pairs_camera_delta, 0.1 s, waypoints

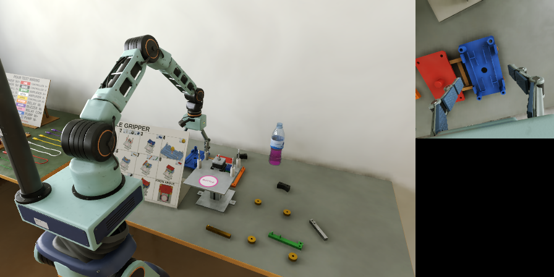R -62 54 1359, -1 89 46, -90 -21 39, 110. Base. Camera 743, 0 -89 -46

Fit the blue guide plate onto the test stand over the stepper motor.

position x=+0 y=+22 z=+12 rotation rx=+0.4 ry=+0.3 rz=+0.4 | base forward=+0 left=+1 turn_left=+0.0
